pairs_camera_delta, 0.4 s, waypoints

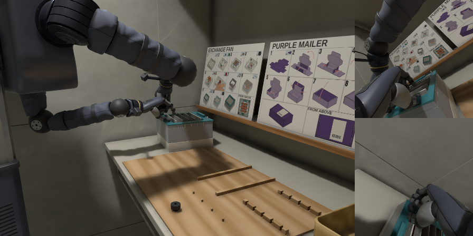R -77 -31 1281, 3 98 21, -32 -19 93, 27, tips 14 27 124, 24 68 126, 6 69 126, -10 40 58, -22 41 53. L -29 -9 1158, 65 57 50, -57 80 -18, 11, tips 15 -29 124, 15 -66 125, 6 -44 74, -10 -40 66, -21 -40 59. Base. Camera 1189, -3 -98 -22

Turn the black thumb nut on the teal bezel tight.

R: position x=+0 y=-1 z=+2 rotation rx=-1.2 ry=-33.8 rz=-7.5 grip=-11 thumb thumb_x=+1 thumb_y=+4 thumb_z=+0 index index_x=+0 index_y=-7 index_z=-1 middle middle_x=+0 middle_y=-6 middle_z=-1 ring ring_x=+0 ring_y=-1 ring_z=+7 little little_x=+1 little_y=-1 little_z=+7 | L: position x=+0 y=+9 z=+3 rotation rx=+0.0 ry=-0.3 rz=+0.9 grip=+22 thumb thumb_x=-1 thumb_y=+22 thumb_z=+2 index index_x=+0 index_y=+0 index_z=+0 middle middle_x=+0 middle_y=+0 middle_z=+0 ring ring_x=+0 ring_y=+0 ring_z=+0 little little_x=-1 little_y=+0 little_z=-1 | base forward=+0 left=+0 turn_left=+0.0
